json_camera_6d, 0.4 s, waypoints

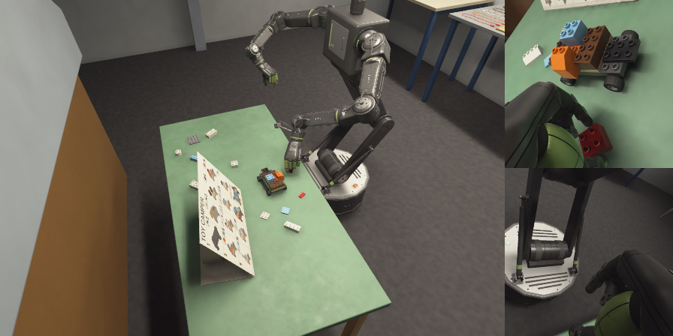R 106 -500 1802, 4 72 70, 90 27 -33, 26, tips 15 19 125, 15 75 125, 6 44 74, -10 40 66, -22 39 60. L 177 -4 1447, 6 71 70, 34 -67 66, 22, tips 16 -21 124, 15 -73 125, 6 -43 74, -10 -40 66, -21 -39 59. Base. Camera 1773, -5 -72 -69
{"right": {"position": [0.106, -0.500, 1.802], "rotation": [0.426, -0.643, 0.636, 0.904, 0.268, -0.334], "gripper": 0.026, "thumb": [0.015, 0.019, 0.125], "index": [0.015, 0.075, 0.125], "middle": [0.006, 0.044, 0.074], "ring": [-0.010, 0.040, 0.066], "little": [-0.022, 0.039, 0.060]}, "left": {"position": [0.177, -0.004, 1.447], "rotation": [-0.937, -0.203, 0.283, 0.344, -0.669, 0.659], "gripper": 0.022, "thumb": [0.016, -0.021, 0.124], "index": [0.015, -0.073, 0.125], "middle": [0.006, -0.043, 0.074], "ring": [-0.010, -0.040, 0.066], "little": [-0.021, -0.039, 0.059]}, "base": [0.000, 0.000, 0.000]}

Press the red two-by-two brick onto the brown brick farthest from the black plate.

{"right": {"position": [0.107, -0.500, 1.802], "rotation": [0.425, -0.643, 0.637, 0.904, 0.267, -0.334], "gripper": 0.026, "thumb": [0.015, 0.019, 0.125], "index": [0.015, 0.075, 0.125], "middle": [0.006, 0.044, 0.074], "ring": [-0.010, 0.040, 0.066], "little": [-0.022, 0.039, 0.060]}, "left": {"position": [0.177, -0.004, 1.447], "rotation": [-0.938, -0.203, 0.282, 0.344, -0.669, 0.659], "gripper": 0.012, "thumb": [0.015, -0.027, 0.124], "index": [0.014, -0.067, 0.125], "middle": [0.006, -0.043, 0.074], "ring": [-0.010, -0.040, 0.065], "little": [-0.021, -0.039, 0.059]}, "base": [0.000, 0.000, 0.000]}
